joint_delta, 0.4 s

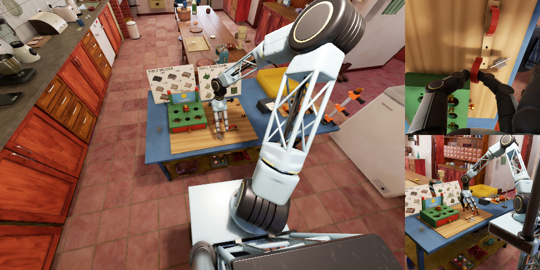R joints 32 39 41 113 -38 42 -153, 655 1 127, -1 0 -100, -100 -9 1, 8, tips 0 -16 176, 30 124 157, 0 14 178, -30 124 157. Torso joints 560. Base. Camera 11 193 860, 57 -8 -82, -14 -99 0

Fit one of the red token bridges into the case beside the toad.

R505515468534465450511501t500500500i500500500m500501500r500500500 B500500500
